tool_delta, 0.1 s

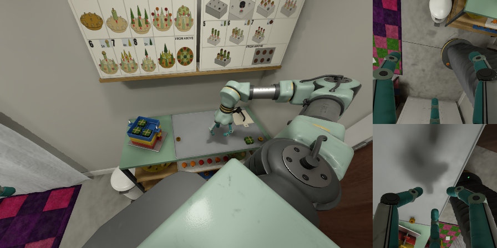R 175 522 418, -3 100 -1, -7 -2 -100, 56, tips 0 -36 147, 31 18 147, -31 18 146. L -441 297 7, 0 100 0, 64 0 77, 142, tips 0 82 147, 71 -41 147, -71 -41 147. Base. Head -39 48. Camera 633, 0 74 67, 100 0 0

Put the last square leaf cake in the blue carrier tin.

R570495510500502501499t500501500i500500500m500500500 L500500500500500500500 B500500500
